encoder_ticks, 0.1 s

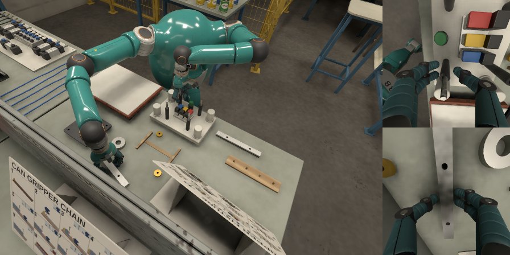R joints 95 80 -76 70 -81 83 74, 568 -463 17, -1 0 -100, -46 89 0, 31, tips 0 -25 146, 12 23 146, -12 24 146. L joints 128 24 -79 105 -74 83 59, 315 -108 90, -2 1 -100, 66 -75 -3, 27, tips 0 22 146, 12 -21 146, -12 -21 147. Torso joints 409. Base. Camera 993 -320 765, -57 24 -79, 29 95 8
3130,2963,1183,2847,1123,2993,2888,31,0,-25,146,12,23,146,-12,24,146,3510,2317,1154,3243,1202,2997,2720,27,0,22,146,12,-21,146,-12,-21,147,409,0,0,2048

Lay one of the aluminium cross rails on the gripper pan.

3128,2962,1183,2844,1124,2992,2885,5,0,-15,146,12,13,146,-12,13,146,3532,2327,1179,3233,1233,3021,2712,45,0,32,146,12,-31,146,-12,-31,147,409,0,0,2048
